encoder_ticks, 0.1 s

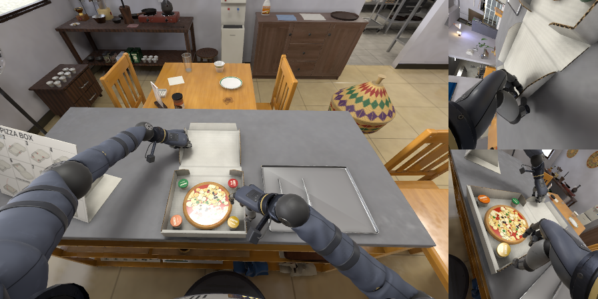R joints 6 32 -43 129 24 -66 15, 360 -38 88, 1 13 -99, 73 67 9, 37, tips 15 11 124, 15 82 125, 6 44 74, -10 40 64, -22 39 58. L joints 57 29 -73 42 116 -43 -108, 684 221 15, 43 1 -90, -9 100 -3, 0, tips 18 -35 106, 19 -53 107, 6 -44 74, -10 -41 66, -21 -39 60. Torso joints 832. Base. Camera 126 4 679, 64 2 -77, 4 -100 0
2118,2410,1558,3520,2316,1294,2220,37,15,11,124,15,82,125,6,44,74,-10,40,64,-22,39,58,2692,2379,1219,2531,3370,1562,819,0,18,-35,106,19,-53,107,6,-44,74,-10,-41,66,-21,-39,60,832,0,0,2048

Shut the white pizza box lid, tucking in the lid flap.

2126,2447,1628,3485,2443,1338,2235,36,15,11,124,15,82,125,6,44,74,-10,40,66,-21,39,60,2692,2380,1219,2533,3371,1563,819,0,19,-42,102,20,-48,104,6,-44,71,-10,-41,63,-20,-39,57,832,0,0,2048
